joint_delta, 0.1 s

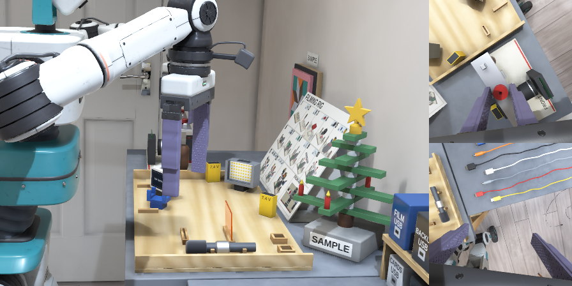R joints 132 82 -105 117 -72 111 -117, 330 -389 253, 0 0 -100, -42 -91 0, 128. L joints 127 77 -120 95 -82 95 81, 418 478 169, 0 0 -100, -91 42 0, 37. Torso joints 383. Base. Camera 219 -1315 535, 16 96 -24, 99 -15 5

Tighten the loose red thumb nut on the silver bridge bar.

R500501500500500500500500 L525497469501505494715500 B500500500
